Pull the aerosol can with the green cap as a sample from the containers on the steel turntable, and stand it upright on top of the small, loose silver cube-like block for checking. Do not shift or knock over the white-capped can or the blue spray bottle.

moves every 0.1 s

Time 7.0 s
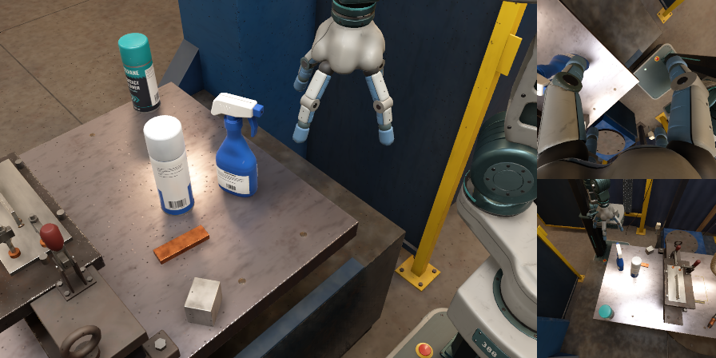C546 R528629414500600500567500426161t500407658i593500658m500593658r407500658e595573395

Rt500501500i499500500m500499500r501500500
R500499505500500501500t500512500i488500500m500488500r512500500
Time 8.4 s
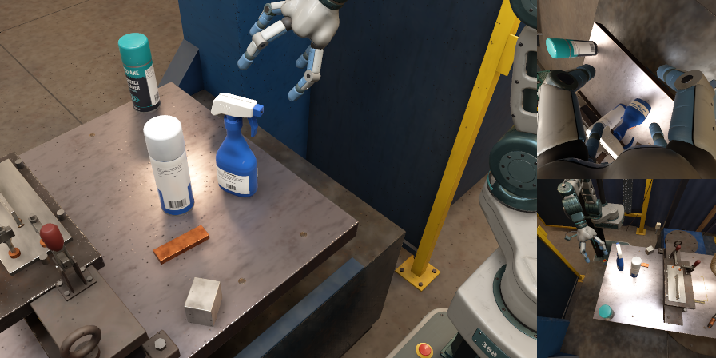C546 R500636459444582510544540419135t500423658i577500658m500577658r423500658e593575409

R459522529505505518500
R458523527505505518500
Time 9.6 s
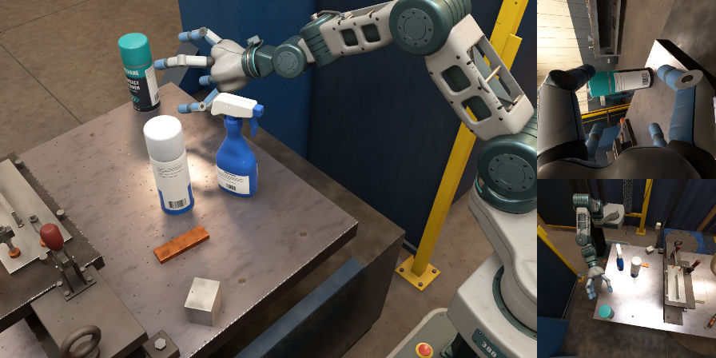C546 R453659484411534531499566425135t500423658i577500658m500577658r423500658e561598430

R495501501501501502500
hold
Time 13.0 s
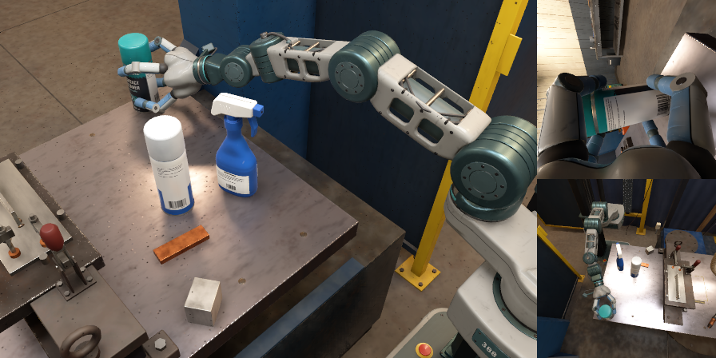C546 R427669493411532532498567426093t500444658i557500657m500556657r445500657e540623434

Rm500501500r505500500
Rt500501500i498500500m500498500r502500500
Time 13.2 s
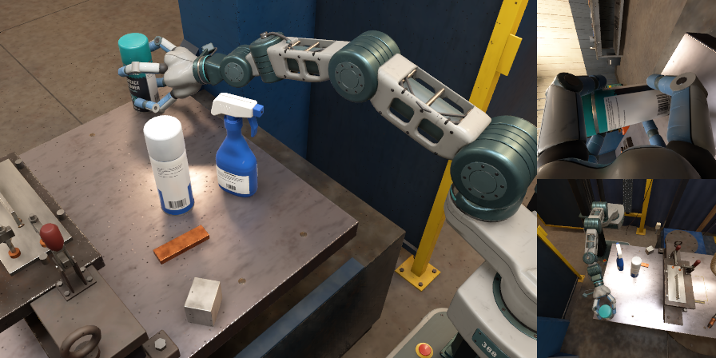C546 R427668493411532532498567426094t500444657i557500657m500557658r446500658e540623434

Rt500513498i479500497m500479496r519500497
Rt500525495i463500491m500463490r535500490
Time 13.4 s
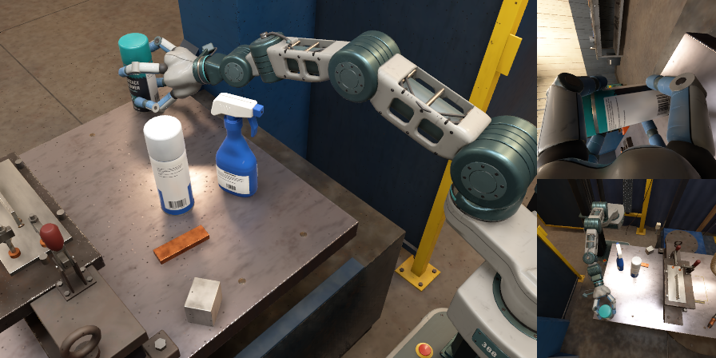C546 R427669493411532532498567426088t500447657i555500657m500553657r449500657e540623434

Rt500530492i454500484m500455484r544500484
Ri455500484r541500484
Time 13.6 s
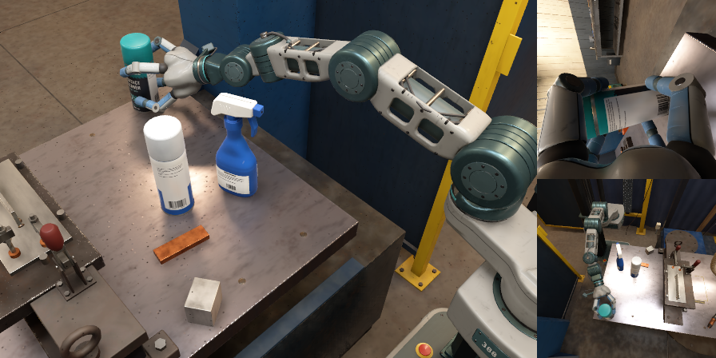C546 R427668493411532532498567426083t500450656i554500657m500552657r452500657e540623434

Rr540500485
Rt500522494i456500485m500457485
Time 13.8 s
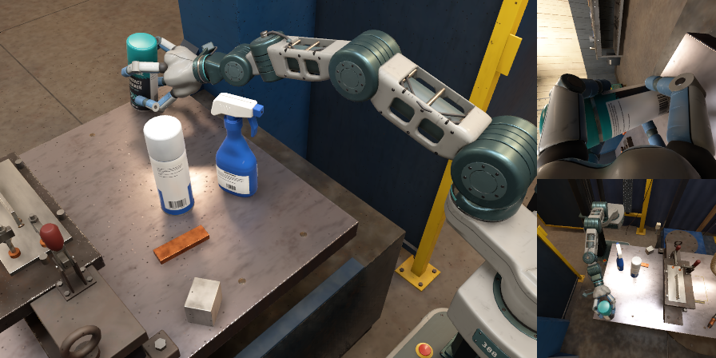C546 R427668493411532532498567426080t500453656i554500657m500552657r455500656e540622434

Rr535500487
hold
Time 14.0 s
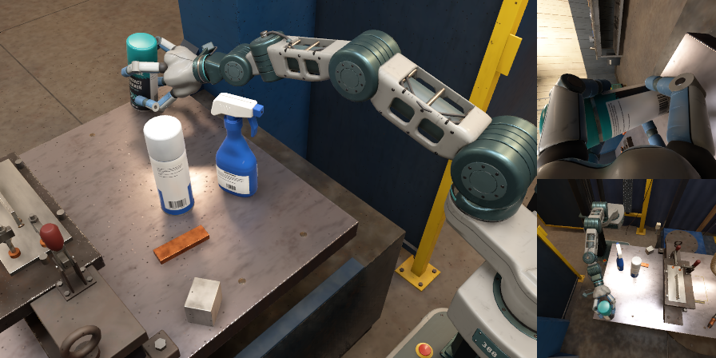C546 R427668493411532532498567426080t500453656i554500657m500552657r455500656e540622434

hold
R500495500499500499500
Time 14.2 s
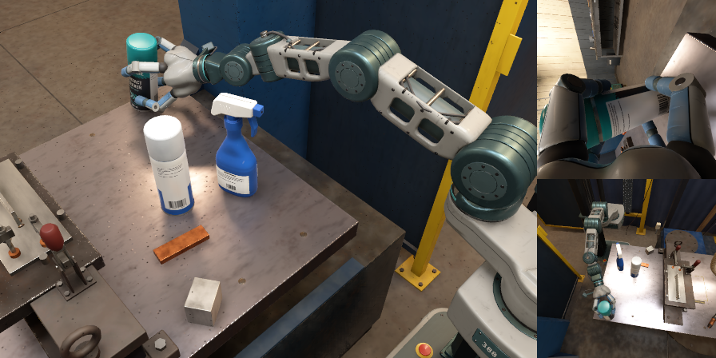C546 R427668493411533532498567426080t500453656i554500657m500552657r455500656e540622434

R500486500499499497500i456501485m501457485r535501487
R500473498498498495500i456502485m502457485r535502487
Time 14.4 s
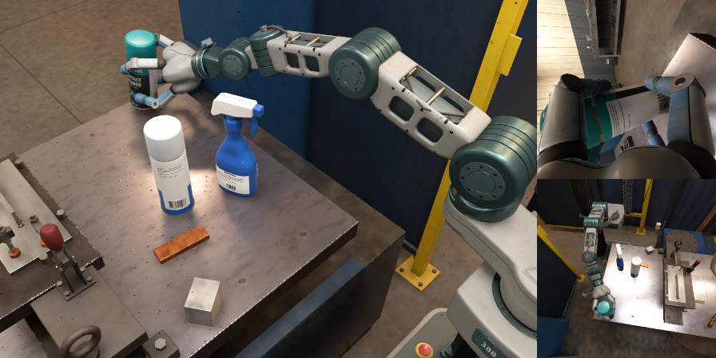C546 R427665493412536531501566425080t500453656i554500657m500552657r455500656e540621434

R501465495498498493500i456502485m502457485r535502487
R501465492498497493500t500520495i456502485m502457485r535502487
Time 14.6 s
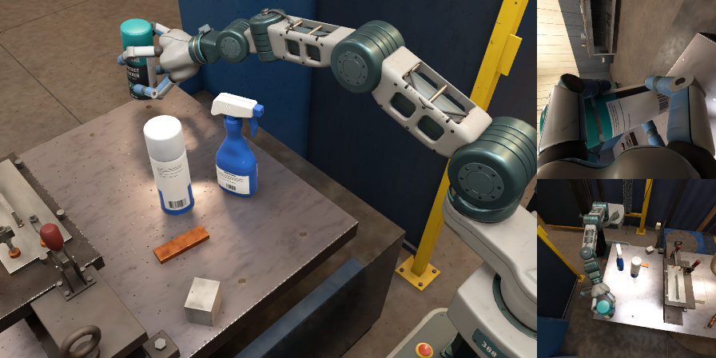C546 R427658492413541529506565424080t500453656i554500657m500552657r455500656e540617433

R501469492497498494500i456502485m502457485r535502487
R501477493498498495500i456502485m503457485r535502487
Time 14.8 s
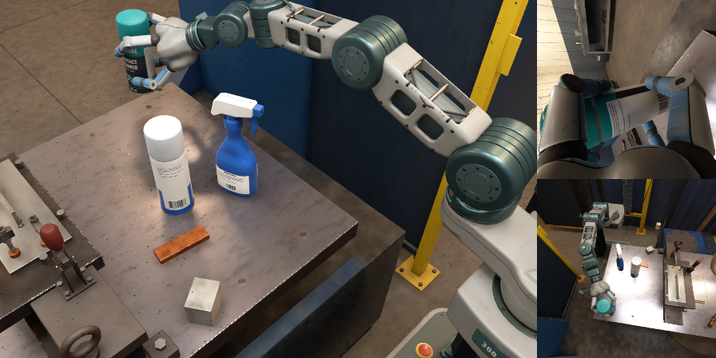C546 R427652490415545526509563423080t500453656i554500657m500552657r455500656e540615432

R500484493499499496500i456503485m503457485r535503487
R500492496i456503485m503457485r535503487
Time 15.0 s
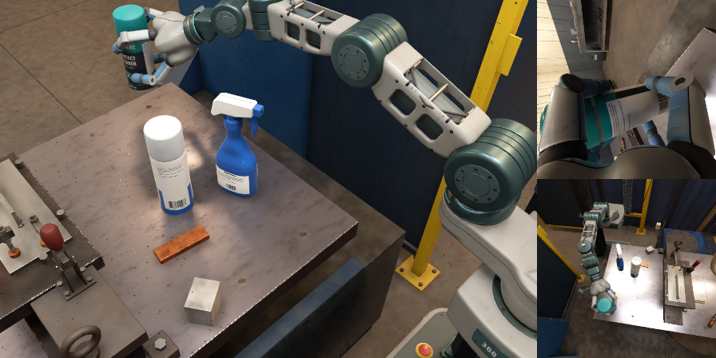C546 R427650489416548526512562422080t500453656i554500657m500552657r455500656e540613431

Ri456503485m503457485r535503487
R501499500i456503485m503457485r535503487
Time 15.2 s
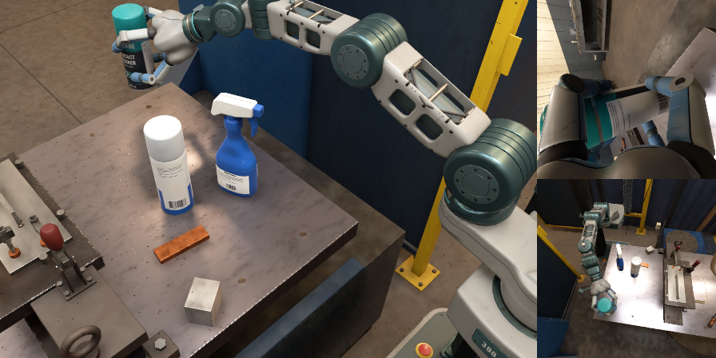C546 R427650489416548526512562422080t500453656i554500657m500552657r455500656e540613431

Ri456503485m504457485r534503487
Ri456503485m504457485r534504488
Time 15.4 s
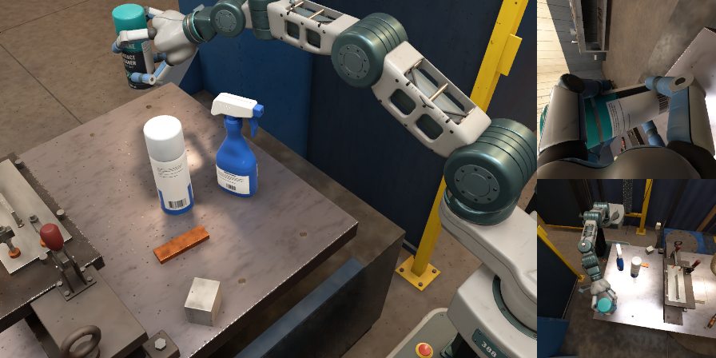C546 R427650489416548526512562422080t500453656i554500657m500552657r455500656e540613431

R501495498500499500500i456504485m504457485r534504488
R502488495i456504485m504457485r534504488
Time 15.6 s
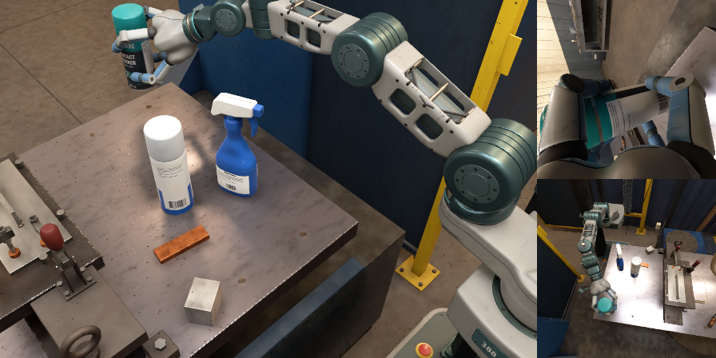C546 R428649488416548525512562422080t500453656i554500657m500552657r455500656e540613431

R504478489500498500500t500519495i456504485m504457485r534504488e508488498
R507469481500496500500i456504485m504457485r534504488
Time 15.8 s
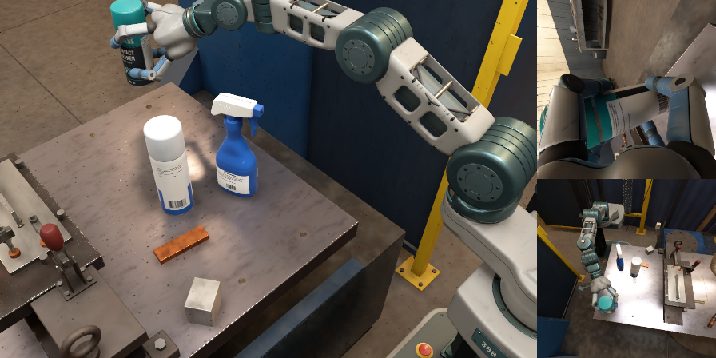C546 R428644485415548524514562423080t500453656i554500657m500552657r455500656e542610430

R510462474500495500500i456504485m504457485r533504488
R512460467500495500500i456504484m504457484r533504488
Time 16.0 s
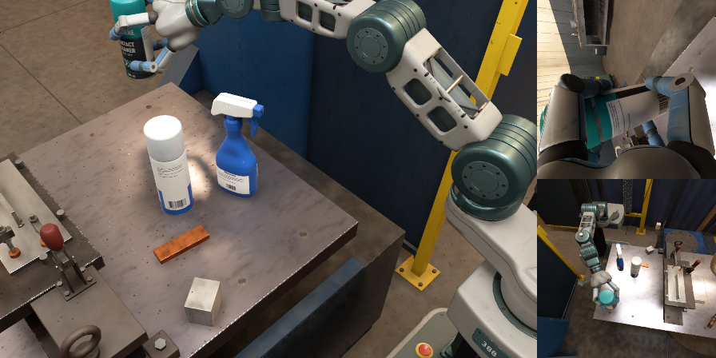C546 R431636480415548521516562423080t500453656i554500657m500552657r455500656e545604428

R512462460500494500500i456504484m505457484r533504488
R514464458500494500500i456504484m505457484r533505488
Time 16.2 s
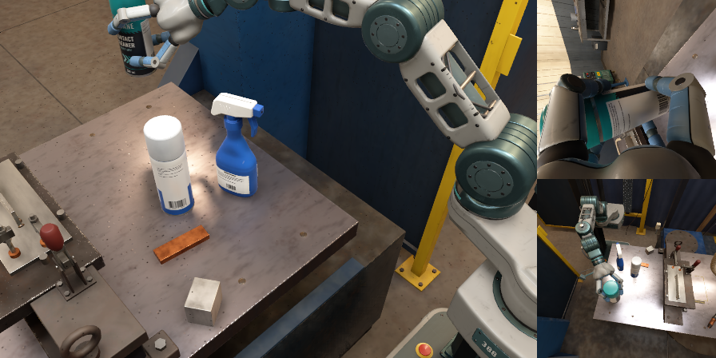C546 R433628471414547517519562424080t500453656i554500657m500552657r455500656e549597425

R515468456499494500500i456505484m505457484r533505488
R515471453499494499500i456505484m505457484r533505488
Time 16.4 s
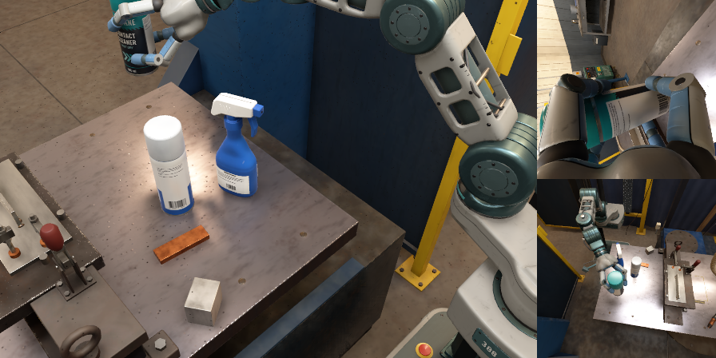C546 R437622462413547514522562425080t500453656i554500657m500552657r455500656e555591420

R515475451500494499500t500518496i456505485m505457485r532505489
R516478450500494500500i456505485m505457485r532505489
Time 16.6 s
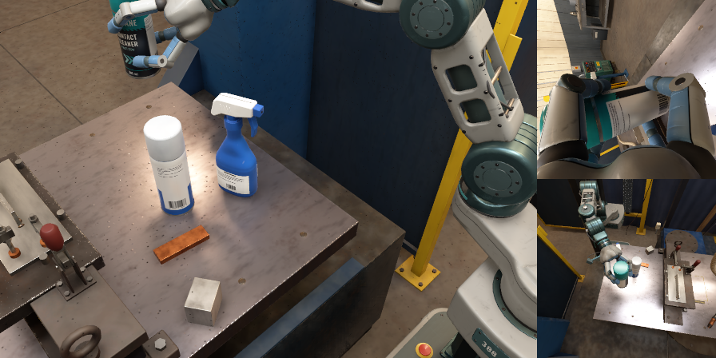C546 R440617452413547510525562426080t500453656i554500657m500552657r455500656e559585415

R517482449500494500500i456505485m505457485r532505489
R517484449500494499500i456505484m505457485r532505489
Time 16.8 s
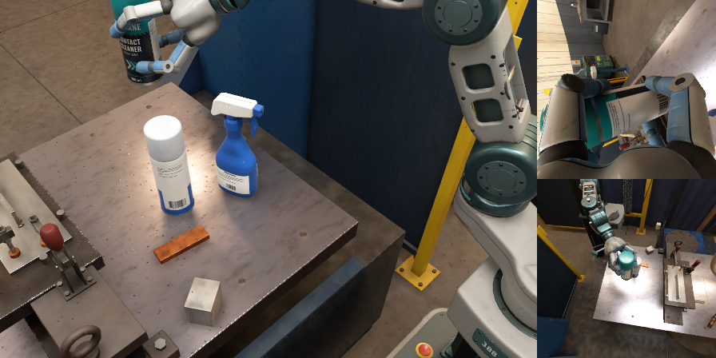C546 R444613441412547507528562427080t500453656i554500657m500552657r455500656e565581410

R517487448500494499500i456505484m505457485r532505489e526488480
R517490447499494499500i456505484m506457484r532506489e526490482
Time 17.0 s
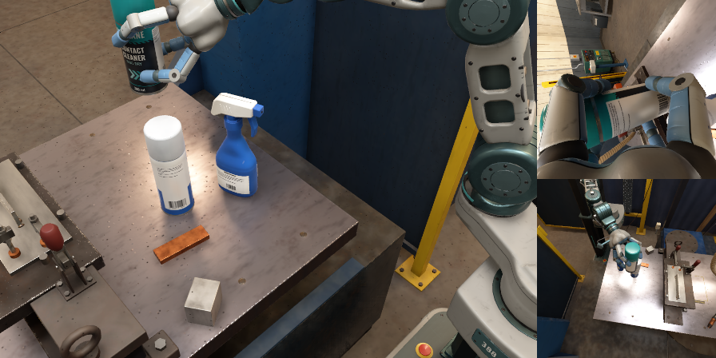C546 R447611430412547503531562428080t500453656i554500657m500552657r455500656e571578406

R518493447499494500500i456505484m506457484r531506489
R517495446500494500500i456506484m506457484r531506489
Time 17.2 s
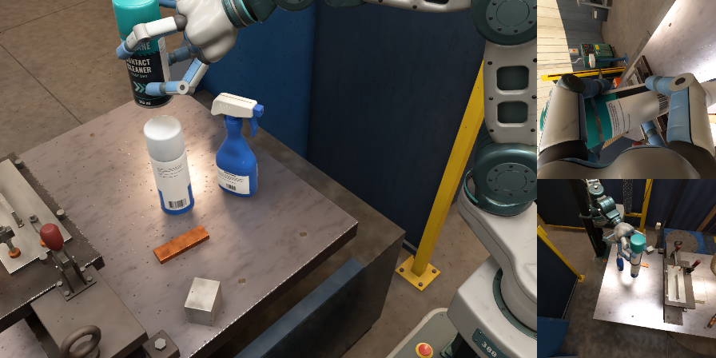C546 R451609419412547500533562429080t500453656i554500657m500552657r455500656e576576402

R517498446500494499500t501517496i456506484m506457484r531506489
R517501447500494499500i456506484m506457484r531506489
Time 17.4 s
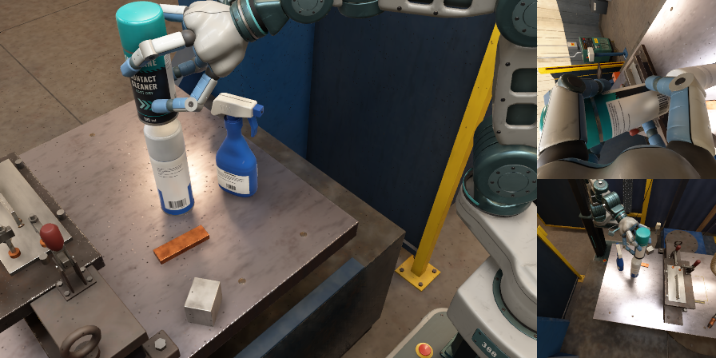C546 R455609408412547496537562431080t500453656i554500657m500552657r455500656e582574398

R517505448500494499500i456506484m506457484r531506489
R517508447500494500500i456506484m506457484r530506490
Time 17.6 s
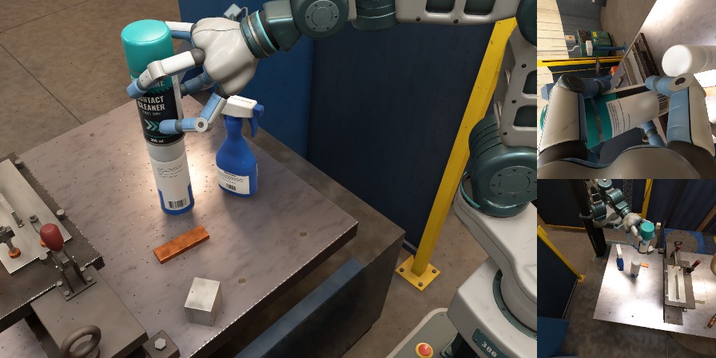C546 R459611397412548492539562432080t500453656i554500657m500552657r455500656e586573396

R517511448500494500500i456506484m506457484r530506490
R517515449500494499500i456506484m507457484r530506490
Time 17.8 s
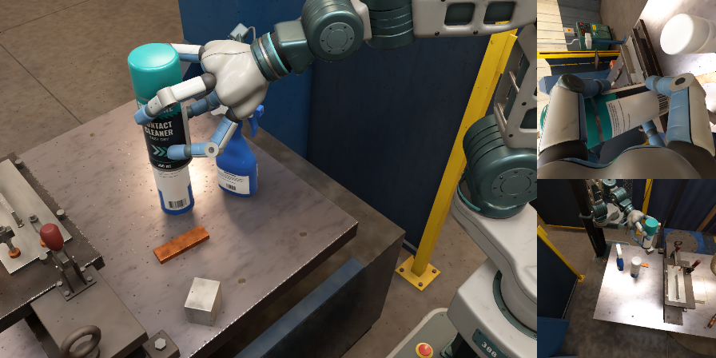C546 R463613386413547489542562434080t500453656i554500657m500552657r455500656e590573394

R516520452500494499500i456506484m507457484r530507490
R514525453500494500500i456506484m507457484r530507490
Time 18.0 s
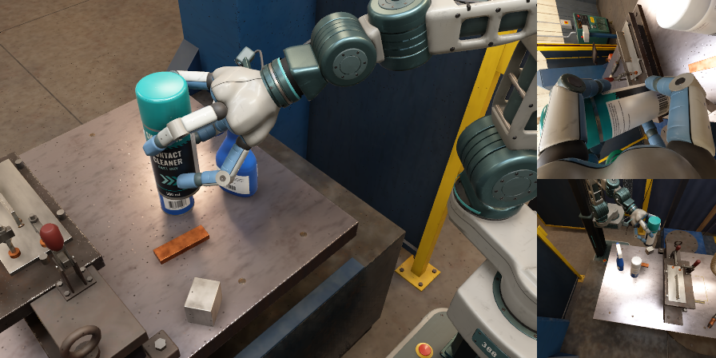C546 R466618376413547485545562436080t500453656i554500657m500552657r455500656e593573393

R514531457500494499500i456507483m507457484r530507490
R513536461500494499500t501516496i456507483m507457484r529507490
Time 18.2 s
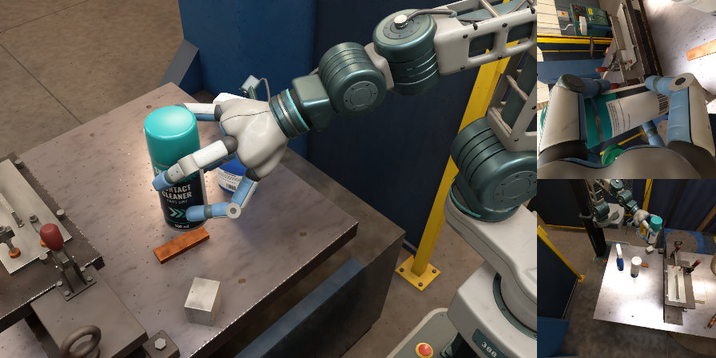C546 R469625367414548482548562438080t500453656i554500657m500552657r454500656e593573393

R511541467500495499500t501516497i456507484m507457485r529507491
R509545474500495499500t501516497i456507484m507457485r529507491
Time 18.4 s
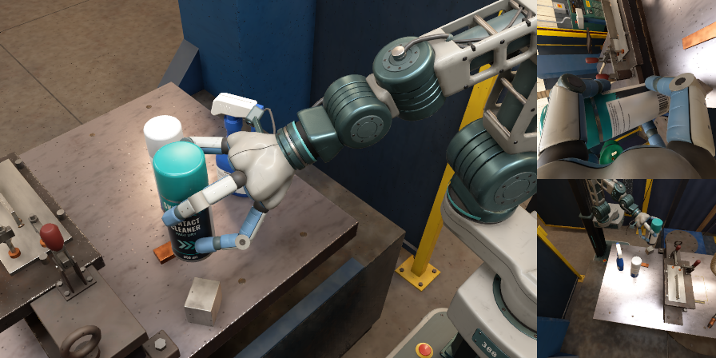C546 R471634361415548479550562440080t500453656i554500657m500552657r454500656e591573392

R506544482500495500500t501516497i456507484m507457484r529507491
R504539490499495500500i456507484m507457485r529507491
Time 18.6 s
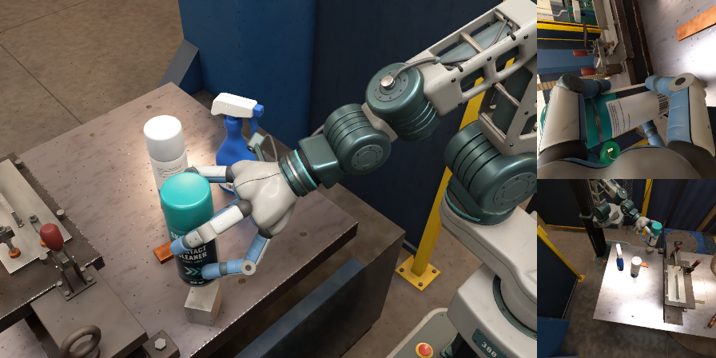C546 R472643357416548476552562441080t500453656i554500657m500552657r454500656e587573391

R502530495i456507484m508457485r529508491
R501521498500498499500i456507484m508457484r528508491
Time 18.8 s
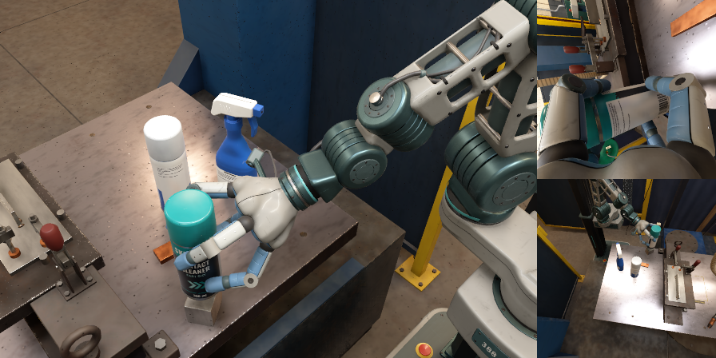C546 R472649356416548474553562442080t500453656i554500657m500552657r454500656e582573390

R501512499t501516497i456507484m508457484r528508491
Rt501515497i456507484m508457484r528508491
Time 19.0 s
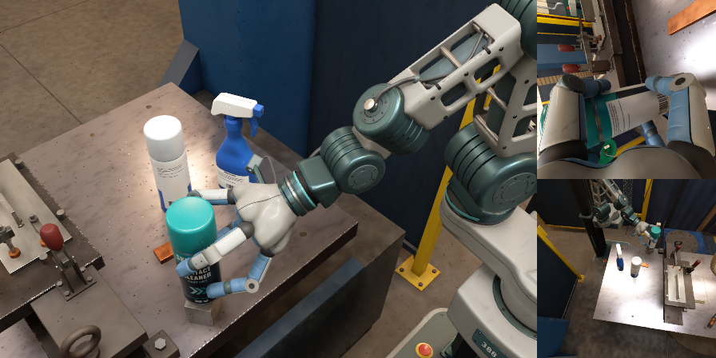C546 R473651356417548473554561443080t500453656i554500657m500552657r454500656e580573389

Ri456508483m508457484r528508491
Rt501515496i456508483m508457484r528508491
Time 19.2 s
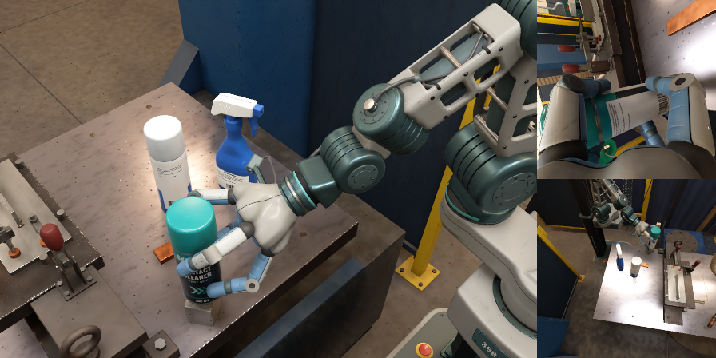C546 R473651356417548473554561443080t500453656i554500657m500552657r454500656e580573389

Ri456508483m508457484r528508491
Ri456508483m508457484r527508491
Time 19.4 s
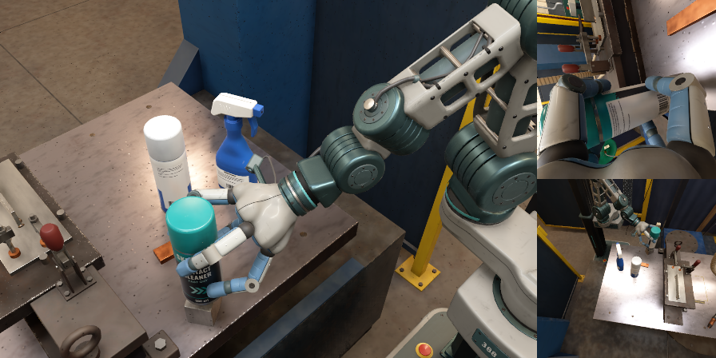C546 R473651356417548473554561443080t500453656i554500657m500552657r454500656e580573389

R500501500t501515497i456508484m508457484r527509492
R499504499500500501500t501515497i456508484m509457484r527509492
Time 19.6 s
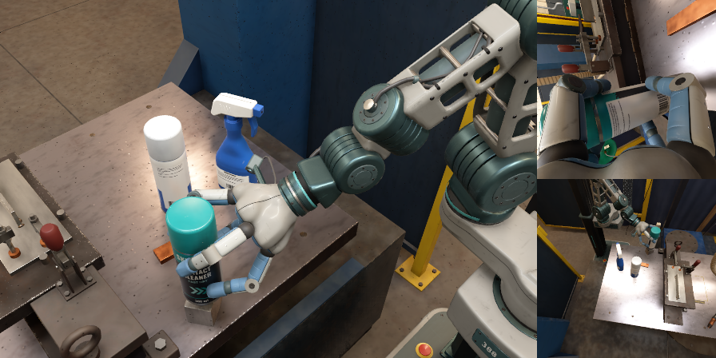C546 R472652356417548473554561442080t500453656i554500657m500552657r454500656e580573389

R499505499t501514497i456508484m509457484r527509492
R499505499t501514497i456508484m509457484r527509492
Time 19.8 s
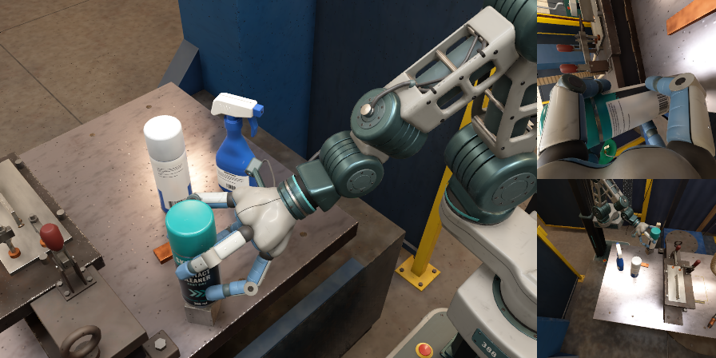C546 R472653356416548473554562442080t500453656i554500657m500552657r454500656e578573388

R499505500t501514497i456508484m509457484r527509492e496503502
R500505500t501514497i456509483m509457484r526509492
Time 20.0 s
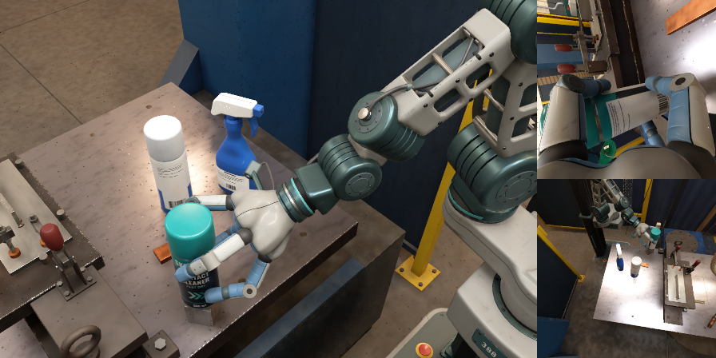C546 R472654356416548473554562443080t500453656i554500657m500552657r454500656e577574389

R501505501t501514497i456509483m509457484r526509492
R500505500t501514497i456509483m509457484r526509492
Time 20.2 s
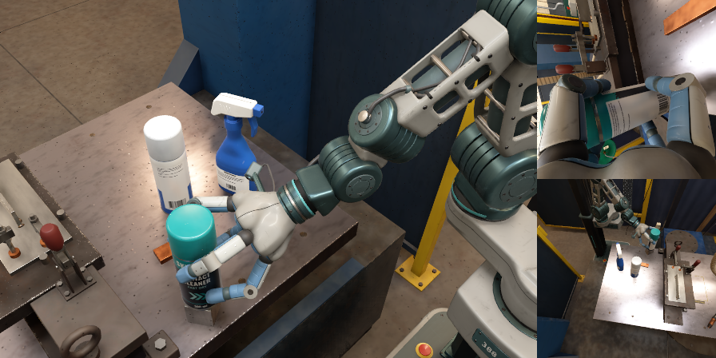C546 R472655356416548473554562443080t500453656i554500657m500552657r454500656e576574389

R500505500t501514497i456509483m509457484r526510492
R501505500t501514497i456509483m509457484r526510492
